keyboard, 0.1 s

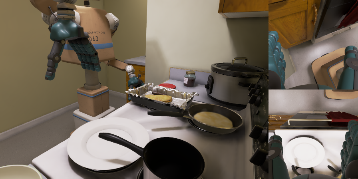R -242 141 619, 0 100 0, 56 0 83, 156, tips 0 -96 181, 43 93 184, 14 93 184, -14 93 184, -43 93 184. L 45 519 1237, 30 73 -61, -84 -11 -54, 156, tips 0 97 180, 43 -93 183, 14 -93 183, -14 -93 183, -43 -93 183. Camera 1288, 0 34 94, 100 -1 0

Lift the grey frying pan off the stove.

R> f9 L> a1 f9
